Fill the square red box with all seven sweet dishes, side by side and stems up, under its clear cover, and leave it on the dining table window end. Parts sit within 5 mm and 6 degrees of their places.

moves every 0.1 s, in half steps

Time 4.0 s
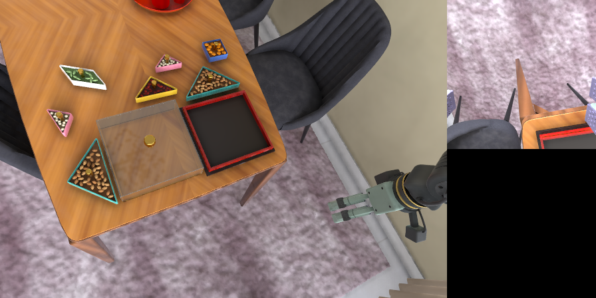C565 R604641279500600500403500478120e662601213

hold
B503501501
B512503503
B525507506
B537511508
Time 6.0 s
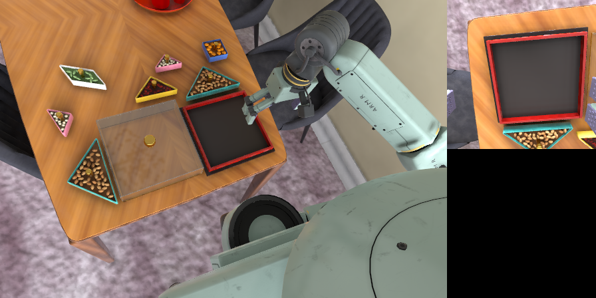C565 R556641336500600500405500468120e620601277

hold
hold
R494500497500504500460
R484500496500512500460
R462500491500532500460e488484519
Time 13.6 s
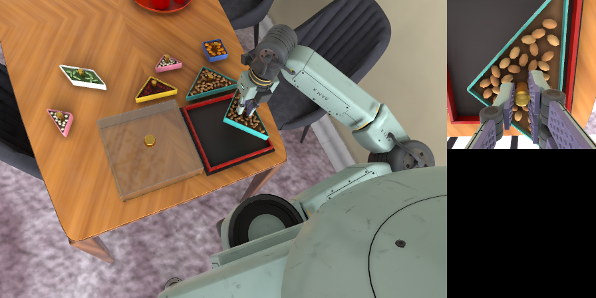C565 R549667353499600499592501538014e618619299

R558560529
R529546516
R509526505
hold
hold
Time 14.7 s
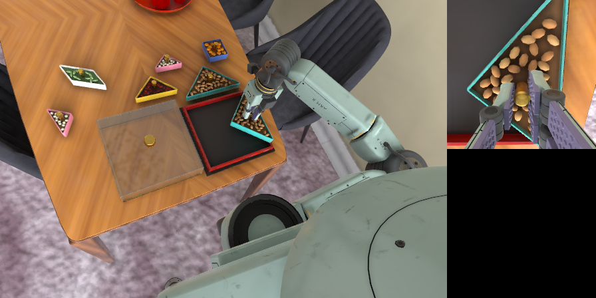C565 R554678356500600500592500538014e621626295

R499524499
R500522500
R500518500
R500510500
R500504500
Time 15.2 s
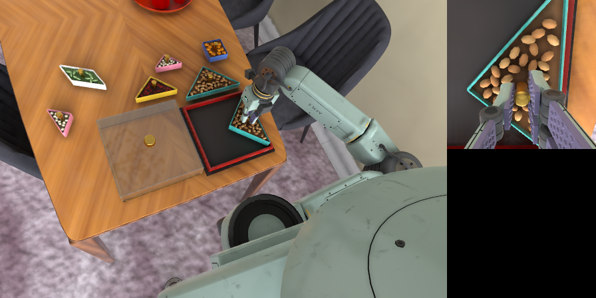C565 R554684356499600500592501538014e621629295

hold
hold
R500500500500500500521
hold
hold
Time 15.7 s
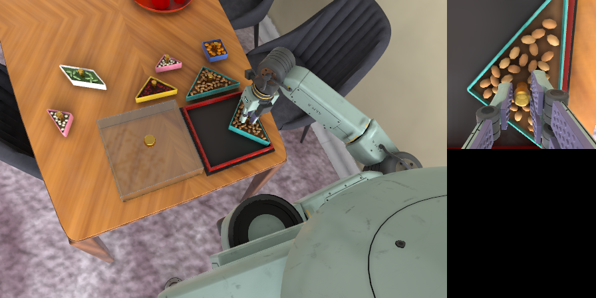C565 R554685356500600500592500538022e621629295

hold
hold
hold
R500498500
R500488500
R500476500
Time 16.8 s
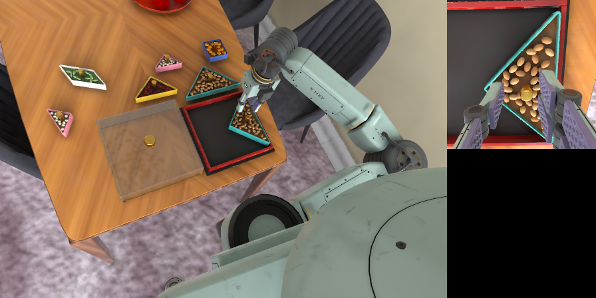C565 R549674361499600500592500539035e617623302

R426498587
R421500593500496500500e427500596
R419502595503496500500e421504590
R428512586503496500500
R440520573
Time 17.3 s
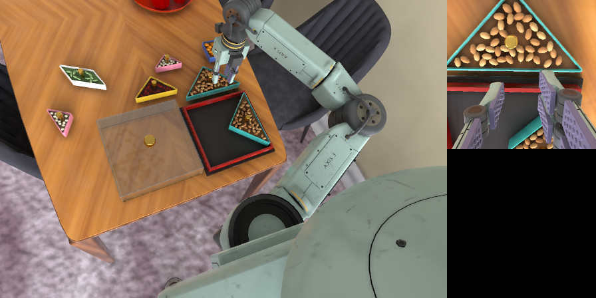C565 R529674385500600499591500542035e597622327

R462524546501498501500
R480522525
R493514510
R499504504503500500500
hold
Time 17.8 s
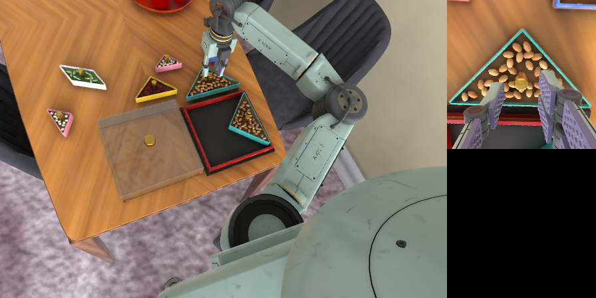C565 R524678392500600499590500543035e591624332

hold
hold
R500506500
R500516500
R500526500
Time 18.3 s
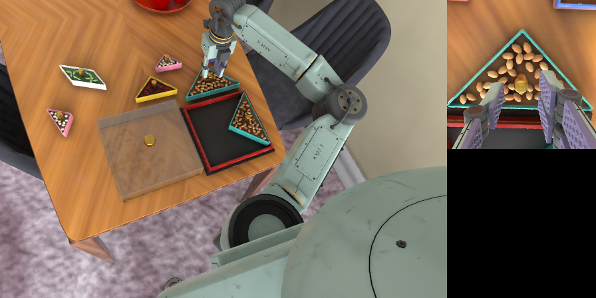C565 R524680392500600500590500543035e591625332

R500532500
R500530497
R500524497500500500465
R500514500
hold
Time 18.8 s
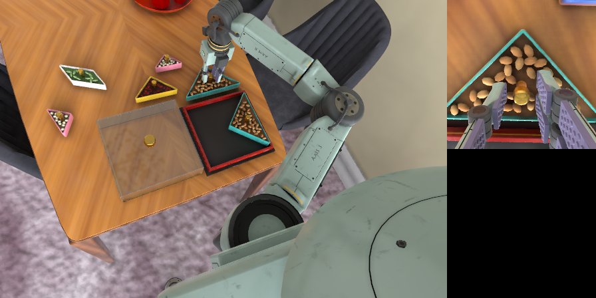C565 R524686392500600500590500543026e592628332

R500502500
hold
hold
hold
hold
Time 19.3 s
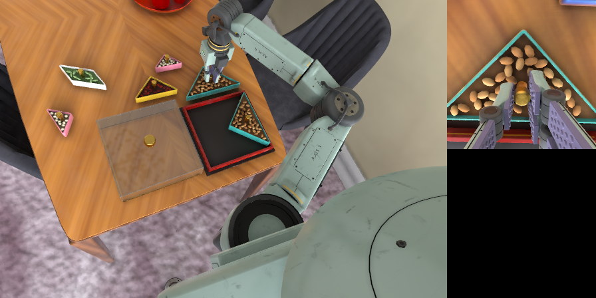C565 R524687392500600500590500543014e592628332

hold
hold
hold
R501500499
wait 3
R500490500
R501476499
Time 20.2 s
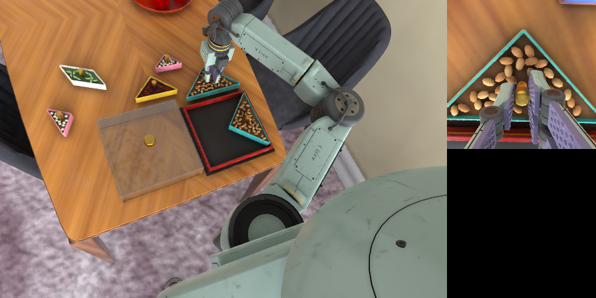C565 R524686392500600500590500543014e592628332

R505444486
R512418470
R524416440
R535434413
R543460395e564486434
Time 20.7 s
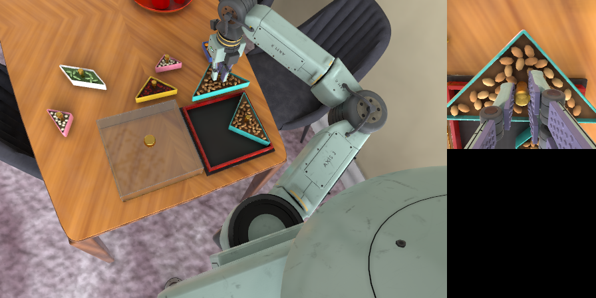C565 R529669380500600501590499543014e600619324

R546482387e570504426
R546496384e567508420
R546500384
R546504384
R543512393
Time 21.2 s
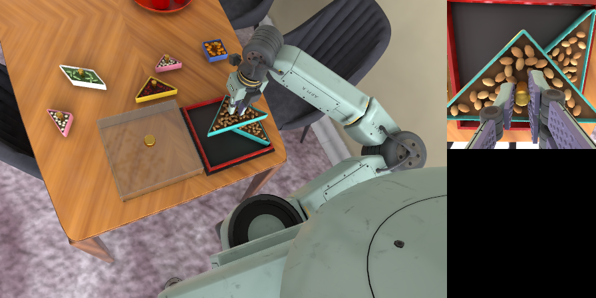C565 R541667349500600501590499543014e617620302

R534530414
R524542440
R512538467
R505524486
R500510497
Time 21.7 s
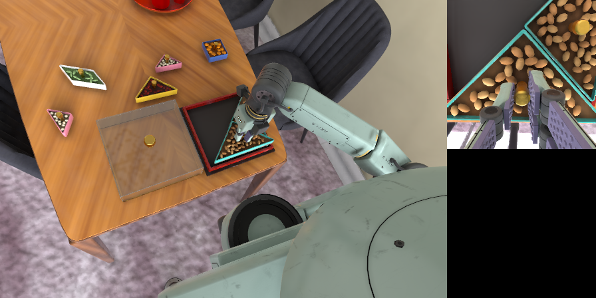C565 R546675335500600500590500543014e623625289

hold
hold
hold
R501502501
R501506501
R500512500
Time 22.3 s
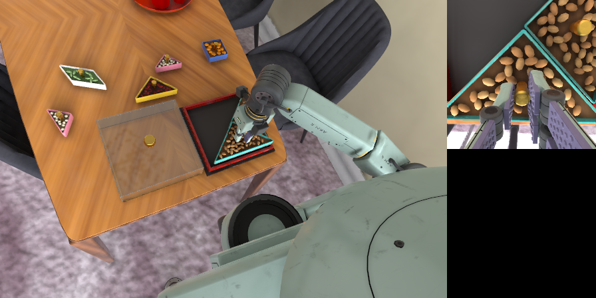C565 R546677335500600500590500543014e623626289

R500518500
R500522500
R500526500
R500522500
R500518500
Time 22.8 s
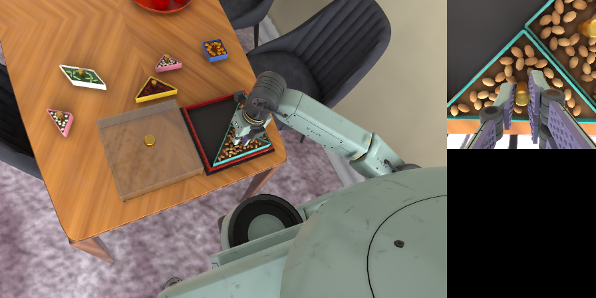C565 R546683335500600500590500543014e624629289

R500510500
R500504500
hold
hold
R499500499500500500521
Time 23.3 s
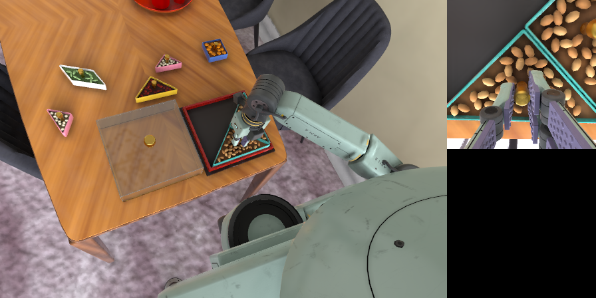C565 R546684335500600500590500543014e624630289

hold
hold
hold
hold
hold
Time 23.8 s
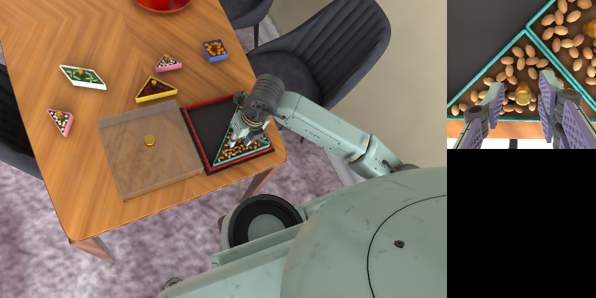C565 R546684335500600500590500543035e624630289

R501498501
R501490501
R500478500
R497462500
R493454504
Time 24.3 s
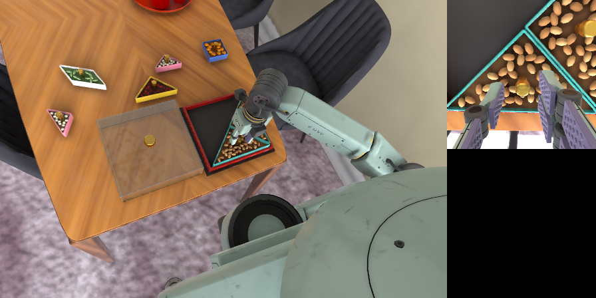C565 R546678335500600500590500543035e623627289

R476468516
R454486531500498500500
R429498546
R413500558500498500500e437488608
R402498564500498500500e424490613
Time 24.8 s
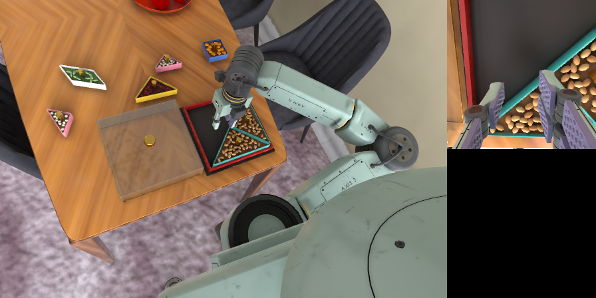C565 R530675347501600500590500544035e614622307

R397500565e418492604
R400500565501498501500
R400500565501496501500
R399500567
R400500565501498501500
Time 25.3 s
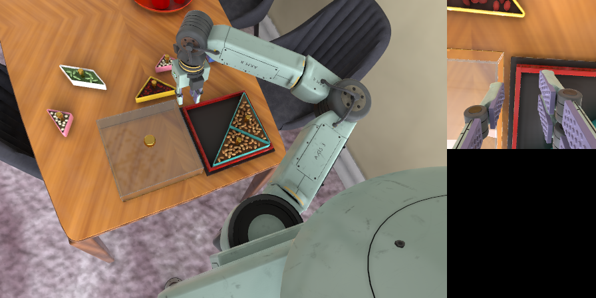C565 R503675364501600499589500546035e590620332

R403500565
R409502562501498501500
R421504552
R438508540
R465512525
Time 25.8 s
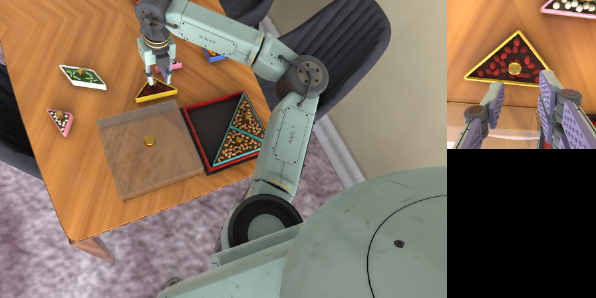C565 R482676378500600499588500547035e567620344

R486516512
R499512504501498501500
R500504500501498501500
hold
hold
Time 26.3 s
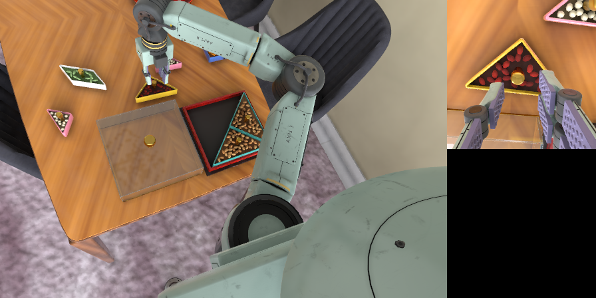C565 R481678379500600500588500548035e565621345

R499504501
R494508503
R492514503
R492518503
R494524503
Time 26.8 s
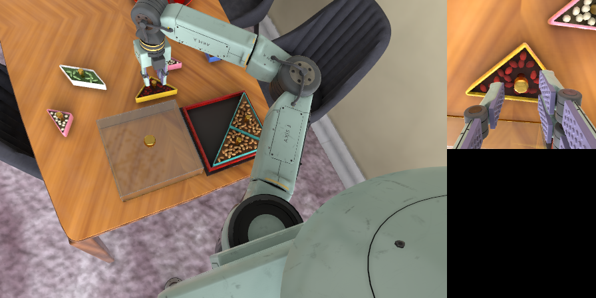C565 R480681379500600500588500548035e564622345

R497528503
R499526501
R500518500
R500510500
hold
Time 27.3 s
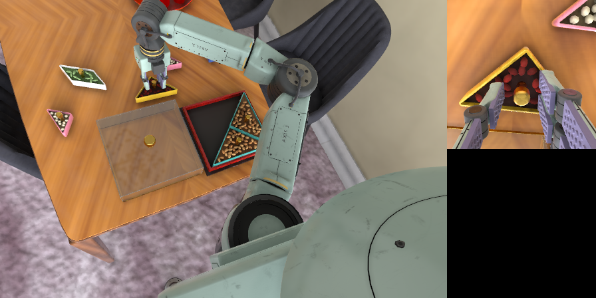C565 R479686379500600500588500548035e563625346

R500500500
R500500500500500500465
hold
hold
hold
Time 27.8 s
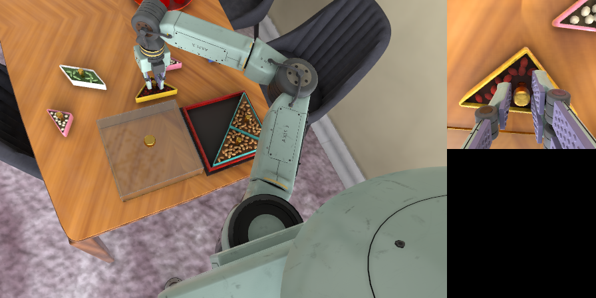C565 R479686380500600500588500548017e563625346

hold
hold
hold
hold
hold
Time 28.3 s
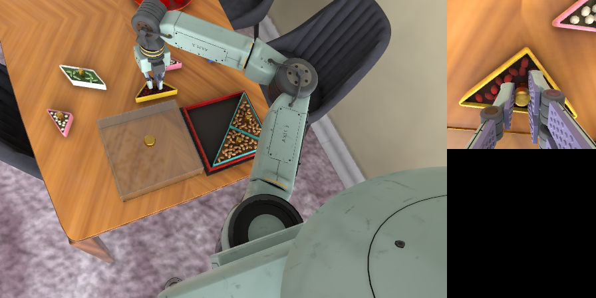C565 R479687379500600500588500548014e563625346

hold
R500490500
R501476499
R507444496500496500500
R518420490500488500500e518468490
R546418475500470500500e542472482
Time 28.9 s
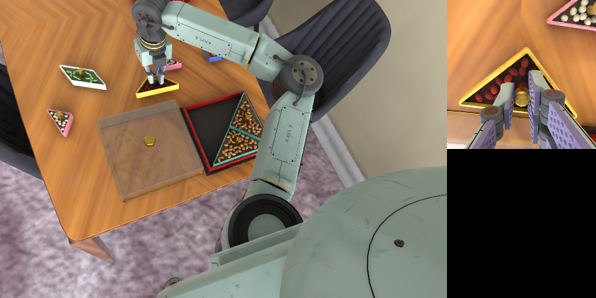C565 R481676379500600500586500551014e565620345

R572432458500452500500
R593460448500440500500
R603486440499432499500
R604504442499430499500
R593512448497438497500
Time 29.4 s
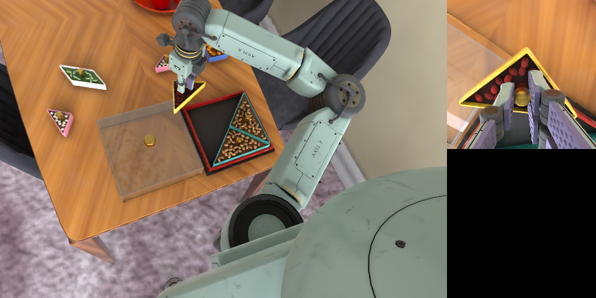C565 R505667365499600501547499588014e589620333

R572530458497454497500
R543544475499472499500
R519542488499484499500
R507526496
R501510499
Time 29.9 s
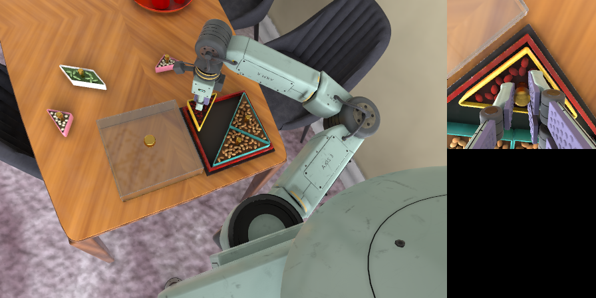C565 R515675359500600500524500597014e599626326

hold
R500500500
hold
R500500500
R500502500
R500506500
R500514500
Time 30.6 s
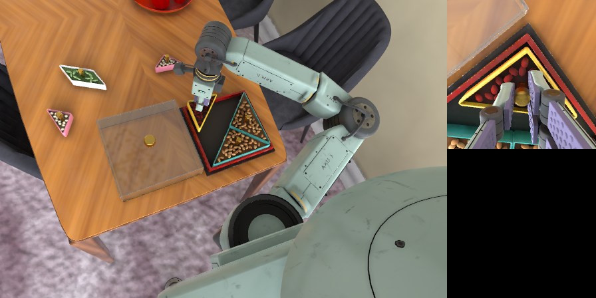C565 R516676359500600500524500597014e599627326

R500520500
R500524500
R500526500
R500524500
R500518500
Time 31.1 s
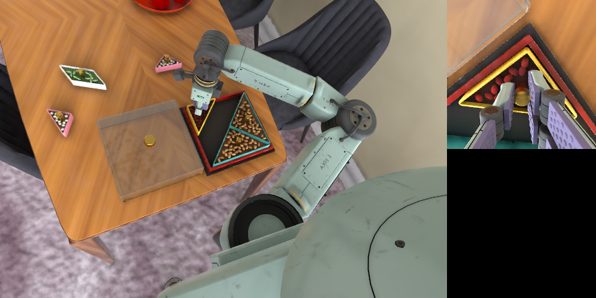C565 R516682359500600500524500597014e599630326

R500512500
R500506500
hold
hold
R500502500500500500521
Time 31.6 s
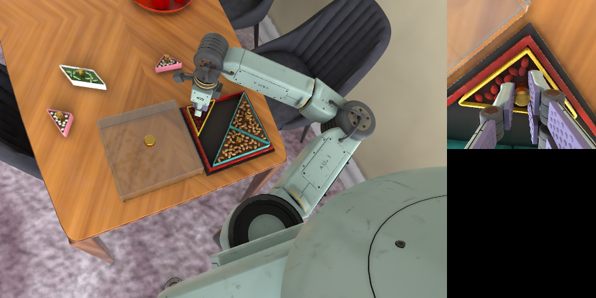C565 R516684359500600500524500597014e599631326

hold
hold
hold
hold
hold
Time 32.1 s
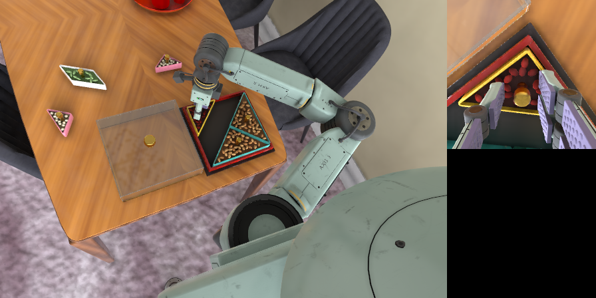C565 R516685359500600500524500597035e599631326

R500494500
R500482500
R500468500
R500454500e494484503
R487458505500492500500
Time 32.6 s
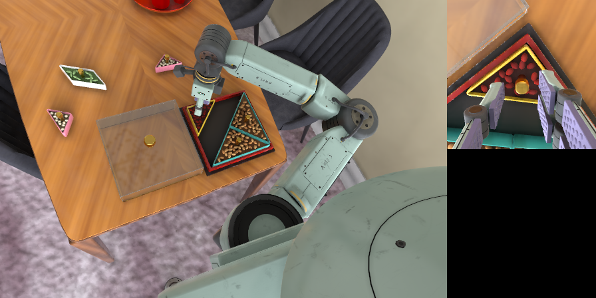C565 R515677359500600500523500597035e599628326

R465476508500482500500
R438494516500470500500
R410500523500456500500
R392502527500444500500
R385502529500440500500
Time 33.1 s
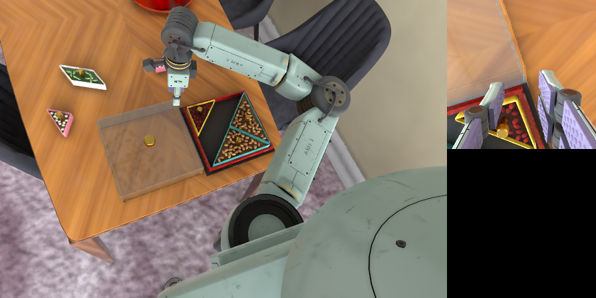C565 R494675364500600499485501599035e583626338

R378500531501438501500
R379498529501438501500
R379500529501438501500
R378500531501438501500
R377500532501436501500
